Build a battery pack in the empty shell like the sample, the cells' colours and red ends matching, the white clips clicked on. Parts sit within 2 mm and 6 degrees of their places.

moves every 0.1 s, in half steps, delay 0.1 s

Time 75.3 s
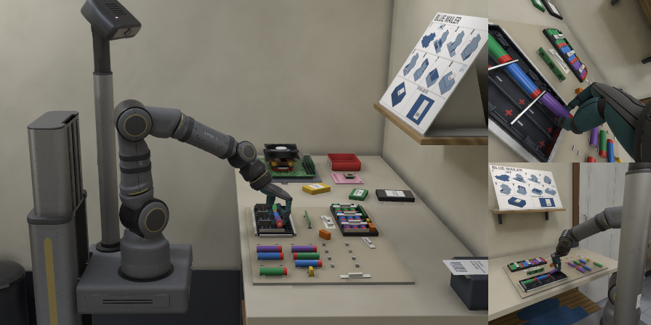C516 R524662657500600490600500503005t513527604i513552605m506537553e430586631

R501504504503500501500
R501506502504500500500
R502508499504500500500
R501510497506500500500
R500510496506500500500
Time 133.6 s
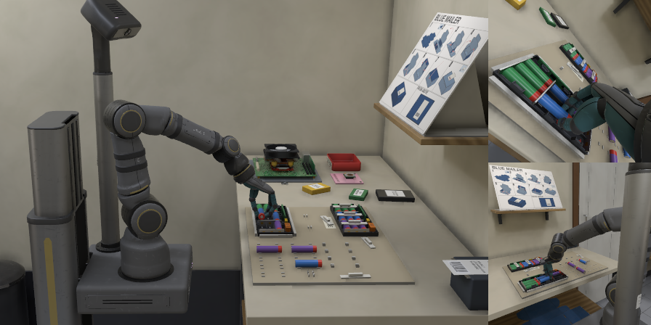C516 R513662674499600497600501499013t512526604i520551606m505551605e424586636

R501510497
R500510496504500500500
R501506497503500501500
R501504497
hold
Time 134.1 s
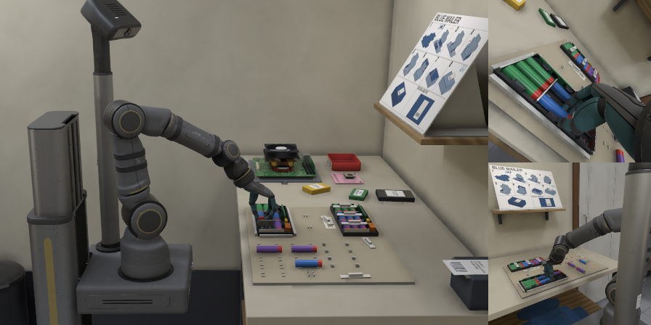C516 R513664674499600501600501499013t512526604i520551606m505551605e424586635

hold
hold
hold
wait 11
Rt503513496i500492497m499495498
Rt501505499i500497499m500498499
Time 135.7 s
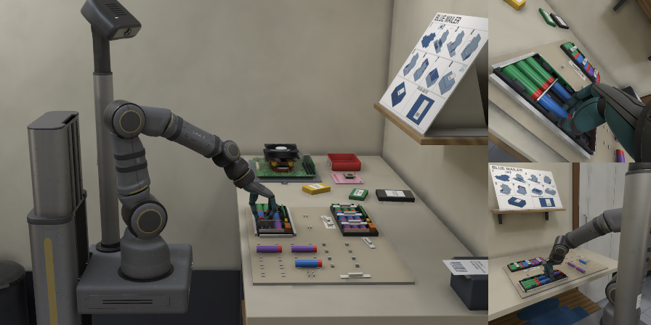C516 R513664674499600501600501499013t512526604i520551606m505551605e424586635

Rt500499500i500501500m500501500
hold
Rt500499500i499502500m500502500
Rt500498500i499503500m500502500
Rt500495500i499507500m500505500
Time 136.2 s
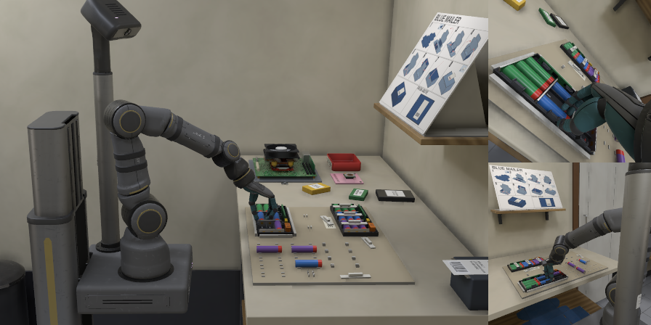C516 R513664674499600501600501499016t512524605i520553606m505553605e424586635

Rt500490500i500511499m500510500
Ri501510499m500510500
hold
hold
hold
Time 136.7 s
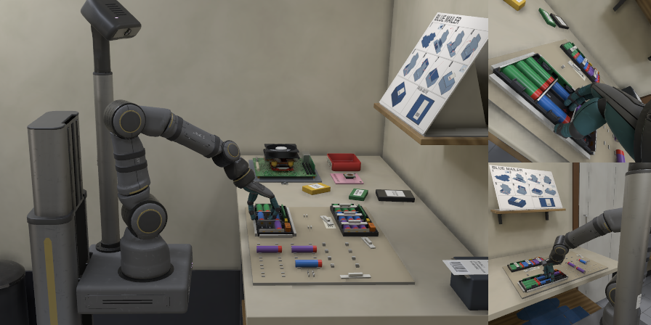C516 R513664674499600501600501499038t512514605i520565605m505564605e424586635

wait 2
R502498499
hold
R502494499
R502486499
R501474497500498500500
R508464482500484500500
R515456460500466500500
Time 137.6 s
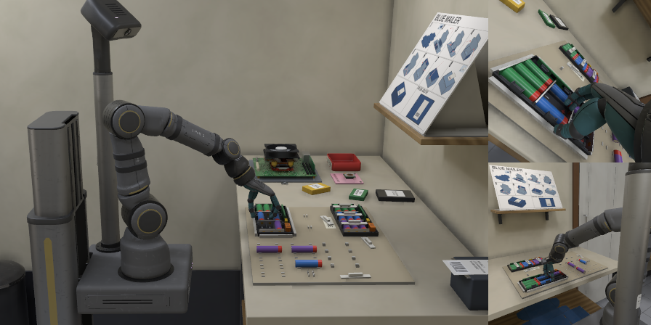C516 R513662674499600501600501499038t512514605i520565605m505565605e423586635

R527460428500448500500
R538470402500436500500
R545486385500430500500e530510427
R548494377500428500500e547512427
R548500376500428500500e561514430
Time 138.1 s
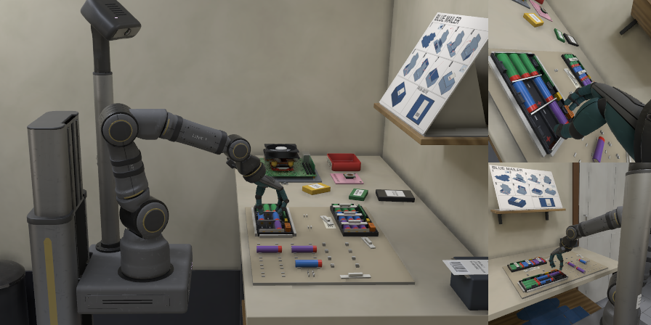C516 R518654659499600501593501536038t512514605i520565605m505565605e423588624

R549502375499428498500e571520433
R548502376499426498500e580532423
R547502374499426498500
R547506374497428499500
R548510376497428499500
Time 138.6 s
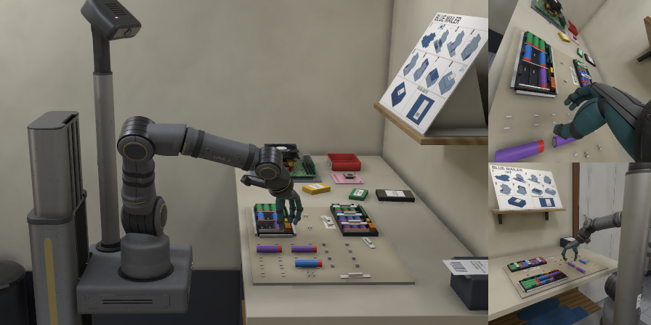C516 R529653632499600501559499580038t512514605i520565605m505565605e439594606

R545514385498428501500
R540520395498430501500
R529528419498440501500
R521534443498454501500
R512526468498472501500
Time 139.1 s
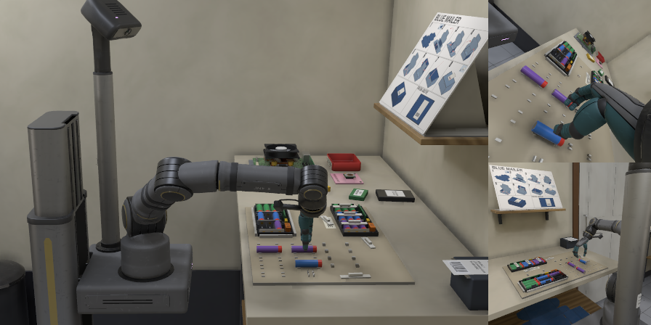C516 R538657607499600501510499600038t512514605i520565605m505565605e462613592

hold
hold
hold
hold
hold
R501514502499500498500t501504500i500498500m500498500
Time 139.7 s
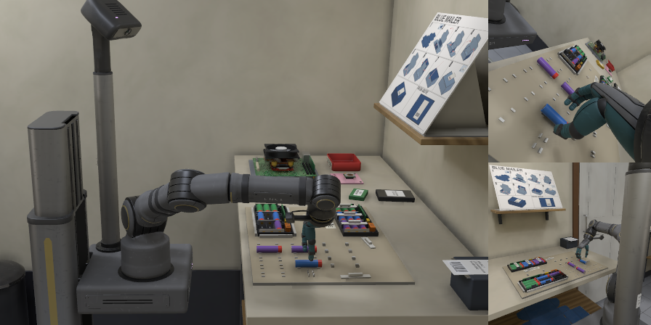C516 R539660603499600500497500600038t512514605i520565605m505565605e467618592

R503528501t501506500i500495500m500495500
R503534501501500497500t500506500
R503528501t500505500i500495500m500495500
R503516501t500505500i500496500m500495500
R500508500t500505500i500496500m500495500
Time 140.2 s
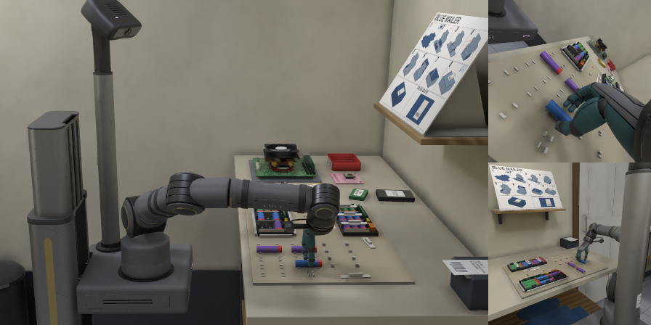C516 R540666604500600500497500600026t513520605i520559605m505559605e467620591

Rt500505500i500496500m500495500
Rt500504500i500496500m500495500
Rt500505500i500496500m500495500
Rt500505500i500495500m500497500
Rt500500499i500495500m500500499
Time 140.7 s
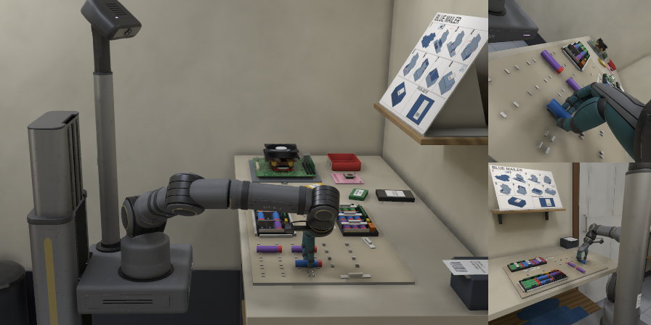C516 R540666604500600500497500600016t513526605i520554605m505553606e467620591

Rt500505499i499499500m500497499
Rt501511496i499497498m500494497
Rt502518494i499494497m500492497
R500492500t502518494m500492497
R500484500i499493498
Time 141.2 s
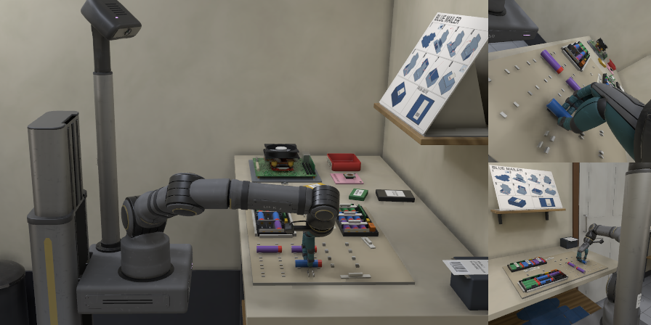C516 R540666604500600500497500600013t513527604i520553605m506553605e467620591

R501470502t501516495
R500460504500502500500m499491497
R495452521499516498500
R488452543499534498500e447442511
R477460577499552496500
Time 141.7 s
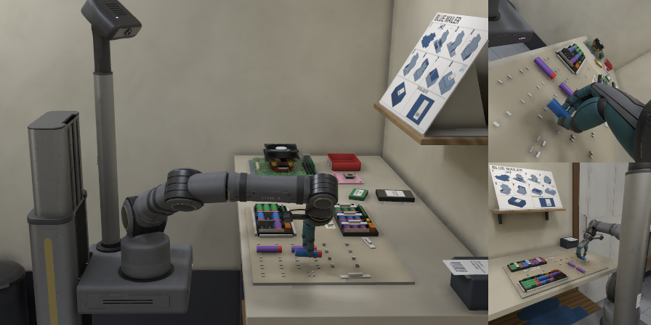C516 R539659606501600500503500600013t513528605i520553605m505553606e466617592

R468472604500562496500
R462486623500568496500
R460494628500570496500
R461500630499572496500
R463502629499572496500
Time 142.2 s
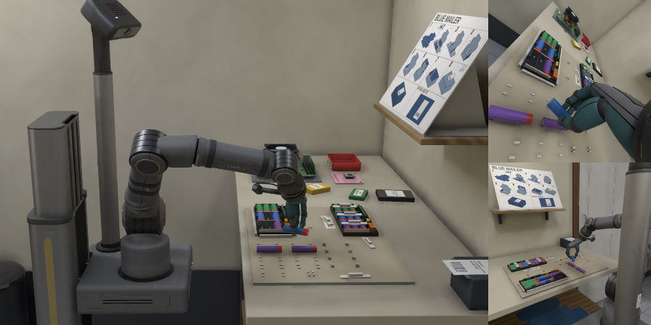C516 R532654629504600498549500587013t513528605i520553605m505552606e445598601

R462506627499572498500
R462508627499570498500
R462508627497570499500
R464506627497570499500
R466508621497570499500
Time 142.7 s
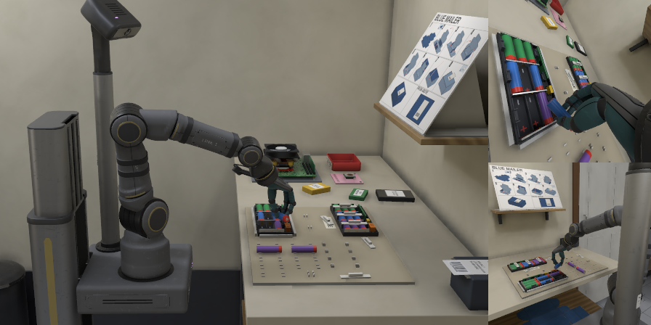C516 R524655657503600493587501549012t513528605i520553605m505552606e429587624

R468512610499568496500
R476520586499558496500
R484524561501544497500
R493518533502526499500
hold
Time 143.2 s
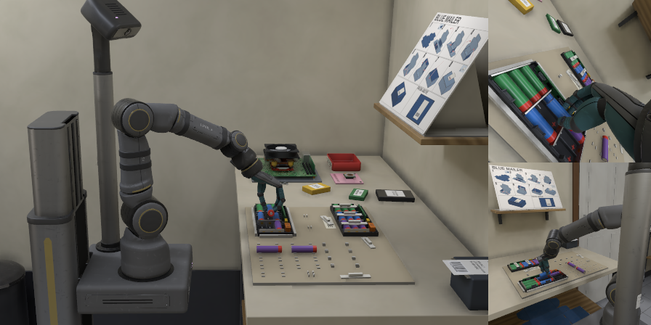C516 R518659677501599490600500507012t513528605i520553605m505552606e429585637

hold
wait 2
R502502499498498501500
R500506500496496501500
R500510500496494501500
R500510500498494501500
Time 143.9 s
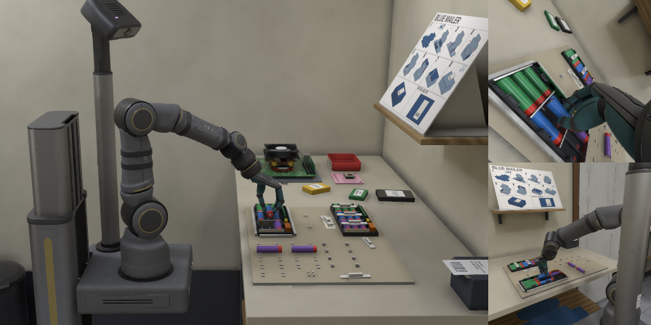C516 R518660678500599489600500505012t513528605i520553605m505552606e431585638

R503508501
R501506502
R501504504
R501506502
R502506499504500500500
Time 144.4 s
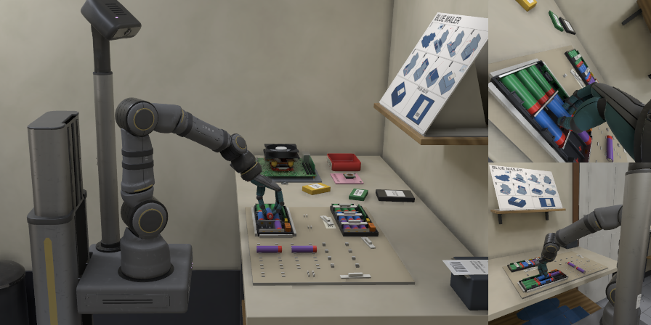C516 R518662678501599488600500507012t513528605i520553605m505552606e431585638

R501508497506500500500
R500506496508500499500
R500504496506500500500
hold
hold
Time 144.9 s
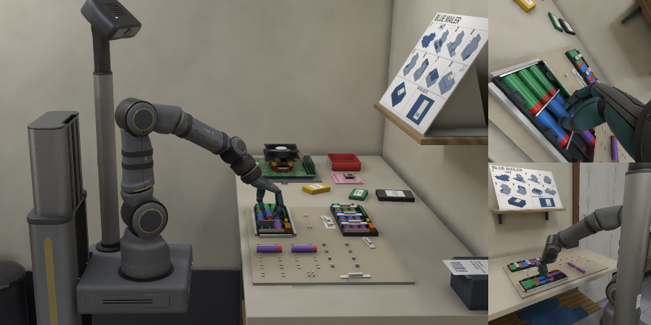C516 R518663678501600492600500507012t513528605i520553605m505552606e431585638

hold
hold
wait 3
Rt500510497i499495499m500494498
Rt500502500i500499500m500499500
Rt500499500i500501500m500501500
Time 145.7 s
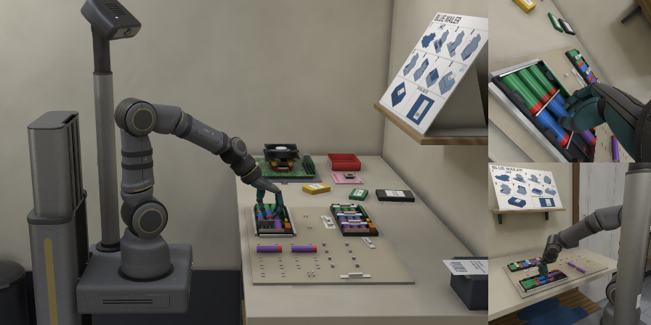C516 R518663678501600493600500508013t513528605i520553605m505553606e431585638

Rt500499500i500502500m500501500
Rt500498500i500503500m500502500
Rt500497500i500503500m500503500
Rt500491500i500508500m500507499
Rt500484500i500515500m500513499
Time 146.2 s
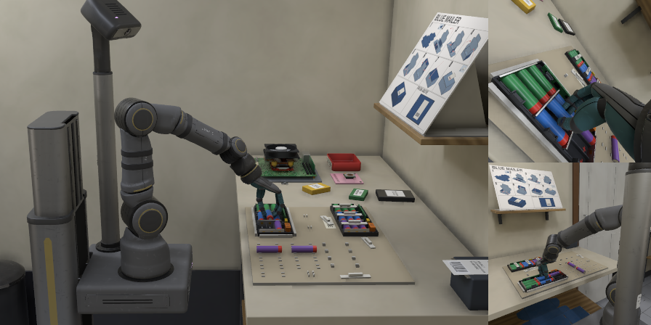C516 R518663678501600493600500507015t513527604i520555605m505554606e431585638

Rt500482499i500517500m500514499
Rt500481500i500518500m500512500
Rt500481500i500516500m500505500
Rt500481501i500507500m500501501
hold
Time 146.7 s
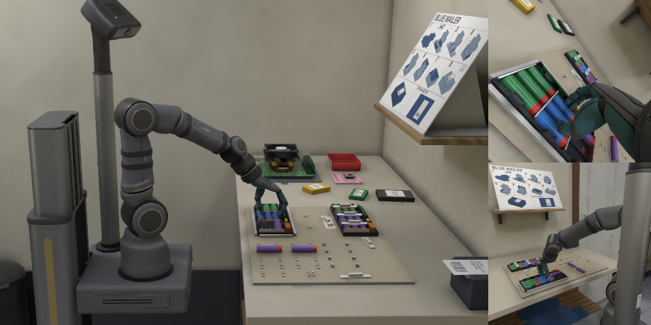C516 R518662678501600493600500508034t513520602i519567605m505567604e431585638

Rt500495501i501505501m500501501
R501504497t500498501i501501501m500501501
R501502497t500505501i501497501m500498500
R502498499t500512499i500493500m500494499
R502488499t501516498i500491499m500491498
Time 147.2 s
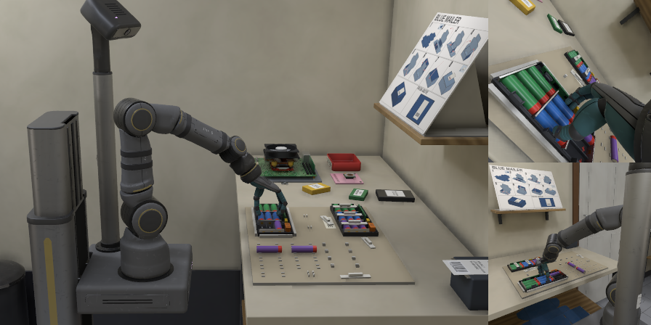C516 R518662678501600493600499508043t513511604i520568605m505567605e430585638

R502474495501496502500t500499500i500499500m500500501
R502464482503480501500t500494501m500503501
R503462463503464501500m500504501
R503468439503448501500
R504478419503438501500e479512433
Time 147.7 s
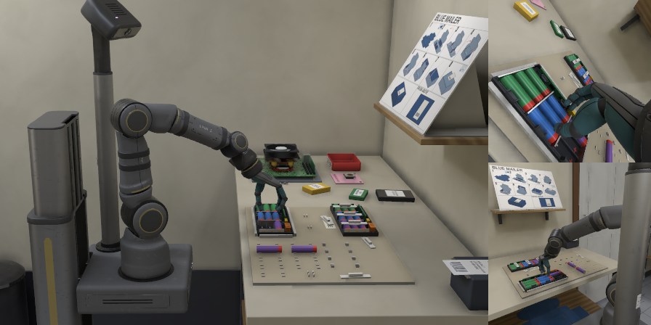C516 R518657674501600494598501521037t513515605i520564605m505564605e426586633

R505490411503432501500e494516421
R506498408503430501500
R506500406503430501500
R507500405503430501500
R507500404501430502500e536522431
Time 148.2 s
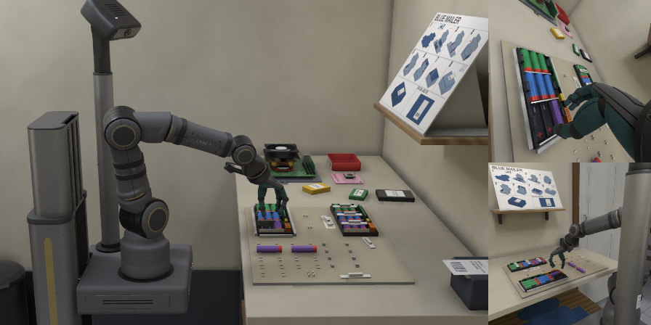C516 R519654657502600497578500562038t513514605i520564605m505564605e426589619

R507502405501432502500
R506502406501432502500
R506506408499432503500
R504510413499432503500
R504520424500436504500
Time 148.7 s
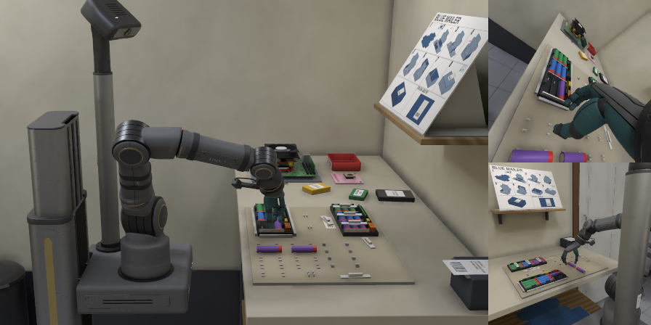C516 R520654637502600500536499593038t513514605i520564605m505565605e436595604

R504528443500446504500
R503532463499460503500
R501524480498478501500
hold
hold
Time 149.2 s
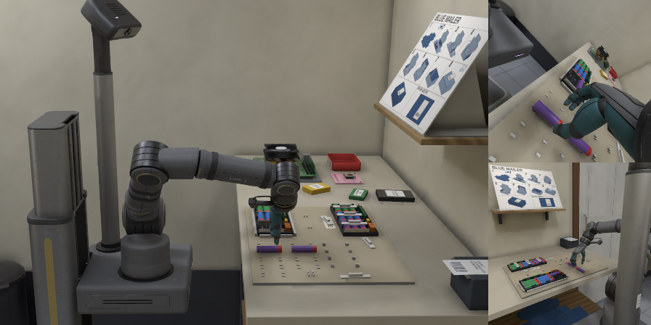C516 R520660625500600500498500600038t513514605i520564605m505565605e446604595

hold
R503514501500498500500t500505500i500496500m500496500
R504528500t500506500i500495500m500495500
R504536500i500494500
R504530499t500505500i500494500m500495500
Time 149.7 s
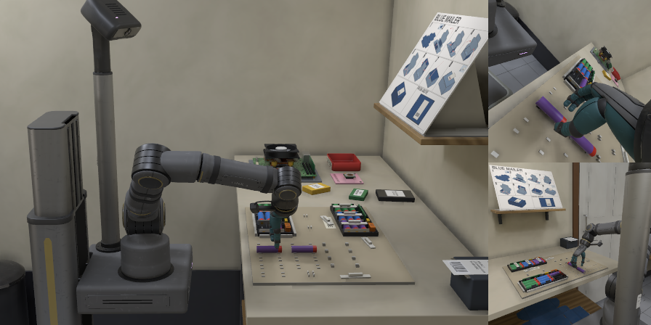C516 R520663625500600500497500600030t513518605i520561605m505561605e447605594

R502520499t500505500i500494500m500495500
Ri500494500m500495500
Rt500505500i500494500m500495500
Rt500504500i500494500m500495500
Rt500505500i500499500m500495500
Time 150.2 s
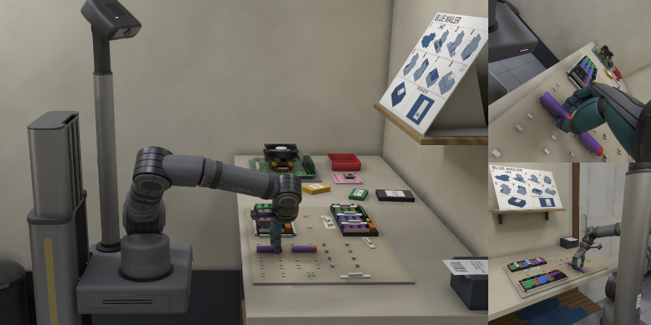C516 R521667625500600500497500600017t513524605i520553606m505554605e448606593

Rt500501499i500498499m500499500
Rt500507498i499495498m500498499
Rt501513495i499491497m500495497
Rt501517494i498490497m499493496
R500498500
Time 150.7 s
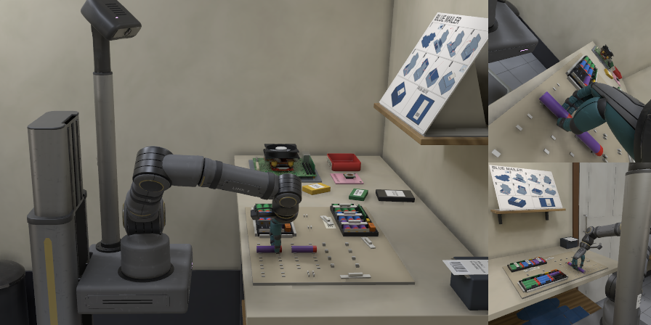C516 R521667625500600500497500600014t513526604i520552605m506552605e448606593

R500492500i498490497
R500484500
R500472500
R501462502500502500500
R499452509500516500500
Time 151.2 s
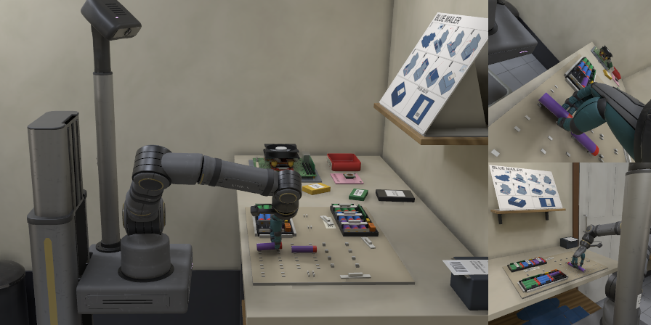C516 R521663625500600500497500600013t513526604i520552606m505552604e448605593

R496450518500534500500
R493458533499552498500
R489472545499564498500
R487486552499568496500
R488496554499570496500
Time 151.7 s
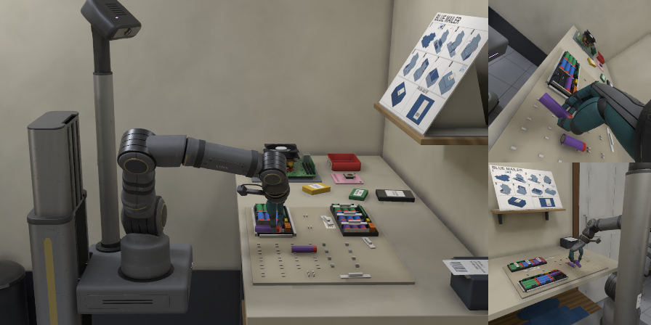C516 R519654631501600499529501596013t513526604i520552606m505552604e438598600

R488500554499570496500
R487502552499570496500
R487502552499570498500
R488500554499570498500
R489500555499570496500
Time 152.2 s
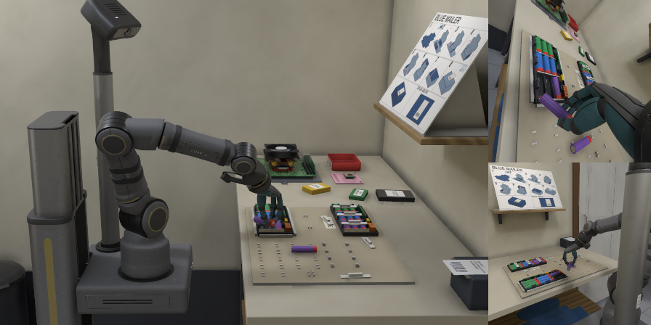C516 R516654643503600496575501567013t513526604i520552606m505552604e423591614

R489502555497570497500
R489506551497570499500
R491512546497568499500
R494522534499558498500
R496526525499546498500
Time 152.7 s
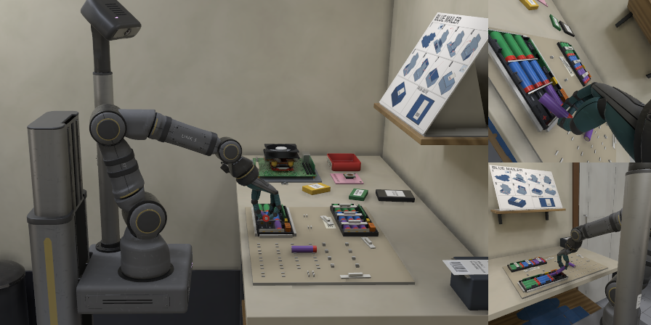C516 R514656654501600492598500520013t513526604i520552606m505552604e415588630

R499520513500528500500
R500510506
hold
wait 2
R502502499502502499500
R501506497504504499500
